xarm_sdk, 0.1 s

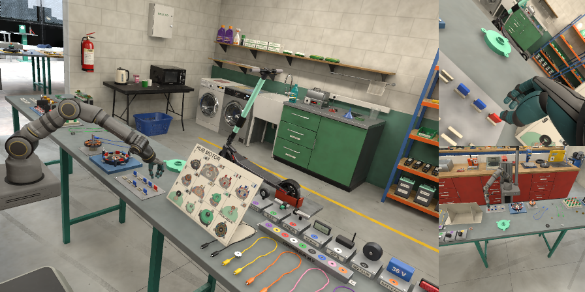R 535 -300 83, -1 1 -100, 100 -1 -1, 13, tips 13 27 105, 20 52 105, 5 53 106. Base. Camera -276 -1400 773, 70 62 -34, 69 -70 15
arm.set_servo_cartesian([534.9, -299.9, 83.0, -179.6, -0.3, 89.5])
arm.set_gripper_position(136)
arm.move_thumb(12.6, 26.7, 104.7)
arm.move_index(20.2, 51.9, 105.4)
arm.move_middle(4.9, 52.5, 105.6)
base.move(0.0, 0.0, 0.0)

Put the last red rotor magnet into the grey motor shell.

arm.set_servo_cartesian([535.2, -312.3, 38.3, -179.5, 0.0, 90.8])
arm.move_thumb(12.8, 26.3, 104.5)
arm.move_index(19.3, 52.7, 105.4)
arm.move_middle(4.6, 53.2, 105.4)
